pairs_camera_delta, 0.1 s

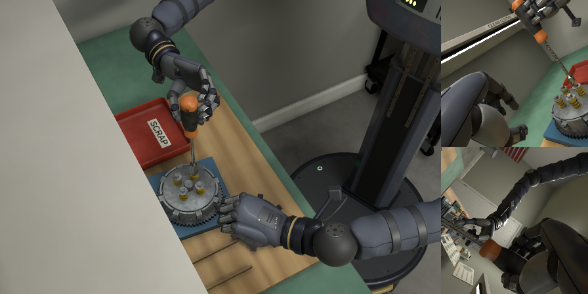R -59 -58 1048, -5 84 -55, 100 4 -2, 28, tips 14 26 124, 21 68 125, 4 69 125, -13 69 122, -28 67 109. L 15 133 1046, -56 23 80, 72 62 32, 13, tips 15 -27 124, 15 -66 125, 7 -43 74, -10 -40 66, -21 -39 60. Base. Camera 1117, 0 -57 -82

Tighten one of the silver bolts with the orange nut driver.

R: position x=-2 y=+2 z=+2 rotation rx=+0.0 ry=-3.9 rz=-5.7 grip=-15 thumb thumb_x=+1 thumb_y=+20 thumb_z=-6 index index_x=+0 index_y=-10 index_z=-3 middle middle_x=+0 middle_y=-3 middle_z=-1 ring ring_x=+0 ring_y=-4 ring_z=-1 little little_x=+0 little_y=+0 little_z=+0 | L: position x=+0 y=+1 z=+0 grip=+1 thumb thumb_x=+0 thumb_y=+0 thumb_z=+0 index index_x=+0 index_y=+0 index_z=+0 middle middle_x=+0 middle_y=+0 middle_z=+0 ring ring_x=+0 ring_y=+0 ring_z=+0 little little_x=+0 little_y=+0 little_z=+0 | base forward=+0 left=+0 turn_left=+0.0
